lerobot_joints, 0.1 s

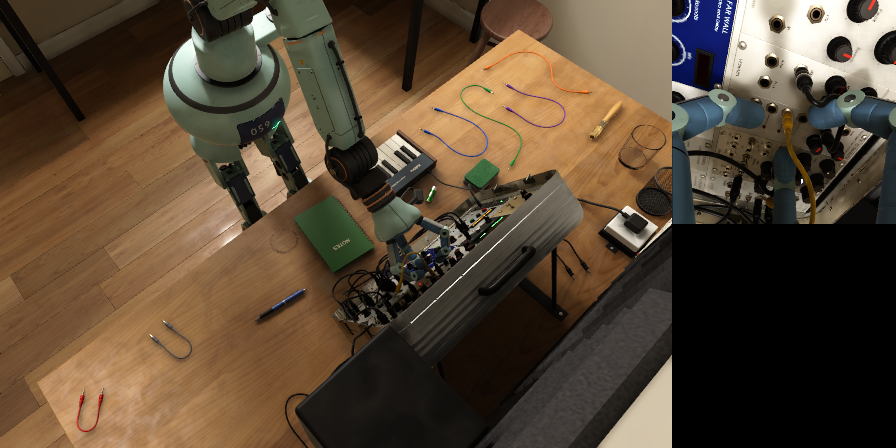R joints 6 35 106 -11 -28 17, 687 -48 230, 86 0 -50, 50 -17 85, 36, tips 0 -24 133, 23 14 131, -24 15 132. Torso joints 292. Base. Camera 891 -425 1099, -39 31 -87, 66 75 -3
{"j1.pos": 5.6, "j2.pos": 35.4, "j3.pos": 106.2, "j4.pos": -11.3, "j5.pos": -28.4, "j6.pos": 17.2, "grip.pos": 26, "thumb_x.pos": 0.0, "thumb_y.pos": -24.0, "thumb_z.pos": 132.6, "index_x.pos": 22.6, "index_y.pos": 13.9, "index_z.pos": 131.5, "middle_x.pos": -23.8, "middle_y.pos": 14.7, "middle_z.pos": 132.0, "t1.pos": 291.7, "forward.pos": 0.0, "left.pos": 0.0, "turn_left.pos": 0.0}

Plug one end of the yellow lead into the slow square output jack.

{"j1.pos": 5.7, "j2.pos": 33.3, "j3.pos": 108.9, "j4.pos": -11.0, "j5.pos": -28.9, "j6.pos": 16.8, "grip.pos": 29, "thumb_x.pos": 0.0, "thumb_y.pos": -23.7, "thumb_z.pos": 132.6, "index_x.pos": 27.3, "index_y.pos": 14.9, "index_z.pos": 134.5, "middle_x.pos": -25.5, "middle_y.pos": 14.2, "middle_z.pos": 132.8, "t1.pos": 291.8, "forward.pos": 0.3, "left.pos": 0.0, "turn_left.pos": 0.0}
